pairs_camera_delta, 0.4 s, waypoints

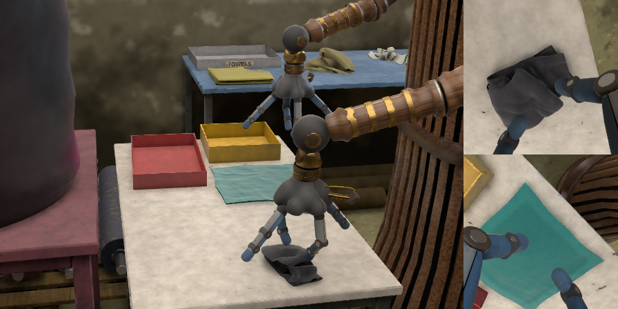R 187 -82 2067, -1 94 35, 17 35 -92, 49, tips 0 -35 179, 146 0 157, 0 34 178, -146 0 157. L 152 212 1524, -6 91 41, 56 37 -74, 57, tips 0 38 179, 146 0 157, 0 -38 179, -146 0 157. Base. Camera 808, 1 -94 -35

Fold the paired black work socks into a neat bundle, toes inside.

R: position x=+0 y=+0 z=+0 grip=+1 thumb thumb_x=+0 thumb_y=+0 thumb_z=+0 index index_x=+1 index_y=+0 index_z=+0 middle middle_x=+0 middle_y=+0 middle_z=+0 ring ring_x=+0 ring_y=+0 ring_z=+0 | L: position x=+2 y=+35 z=+11 rotation rx=+2.9 ry=-0.7 rz=+1.9 grip=+7 thumb thumb_x=+0 thumb_y=+2 thumb_z=+0 index index_x=-1 index_y=+0 index_z=+1 middle middle_x=+0 middle_y=-2 middle_z=+0 ring ring_x=+0 ring_y=+0 ring_z=+0 | base forward=+0 left=+0 turn_left=+0.0
